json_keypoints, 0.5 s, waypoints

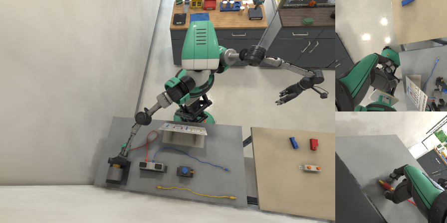R -31 -764 18, 0 -2 -100, -92 38 -1, 30, tips 15 24 124, 23 69 125, 6 69 125, -10 41 66, -21 39 60. L 507 230 408, -30 -82 -49, -8 -49 87, 29, tips 15 -25 125, 24 -69 126, 7 -69 126, -10 -40 66, -21 -39 59. Base. Camera 500 -535 1355, -39 18 -90, 62 77 -11
{"right": {"points": [-30.7, -762.3, 137.6, -7.9, -773.9, 17.8, -53.8, -754.8, 17.5], "thumb": [15.1, 24.3, 124.1], "index": [23.4, 68.7, 125.5], "middle": [6.4, 69.3, 125.4], "ring": [-9.9, 40.5, 65.9], "little": [-21.1, 39.3, 59.8]}, "left": {"points": [542.3, 328.8, 466.6, 504.5, 218.4, 429.4, 508.6, 242.3, 386.7], "thumb": [15.0, -24.9, 124.6], "index": [24.2, -68.9, 125.6], "middle": [6.8, -69.2, 125.7], "ring": [-9.8, -40.1, 65.7], "little": [-21.5, -38.7, 59.4]}, "base": [0.0, 0.0, 0.000]}

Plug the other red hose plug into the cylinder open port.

{"right": {"points": [-31.8, -766.2, 132.3, -9.5, -778.2, 12.4, -54.9, -758.5, 12.2], "thumb": [15.1, 24.5, 124.1], "middle": [6.4, 69.5, 125.4], "little": [-21.7, 39.4, 59.4]}, "left": {"points": [542.3, 328.8, 466.5, 504.4, 218.4, 429.4, 508.5, 242.3, 386.7], "thumb": [15.0, -24.6, 124.7], "index": [24.2, -68.8, 125.6], "ring": [-9.8, -40.0, 65.3], "little": [-21.3, -38.7, 59.4]}, "base": [0.0, 0.1, 0.000]}
